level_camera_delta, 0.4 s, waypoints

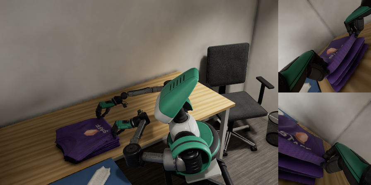R -312 1119 1606, -48 86 -19, -79 -52 -32, 2, tips 15 35 125, 22 52 126, 4 52 127, -13 47 122, -28 49 109. L -193 1116 1417, -52 86 -2, 86 52 2, 3, tips 17 -34 125, 21 -52 126, 2 -51 127, -12 -47 122, -28 -49 110. Base. Camera 1209, -2 50 86, 100 4 0

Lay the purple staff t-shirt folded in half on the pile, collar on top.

R504504503500500499498t505540480i496475488m501485491r500500500l500500500 L505503503500500499497t503460480i497525488m504514492r500500500l500500500 B500500500
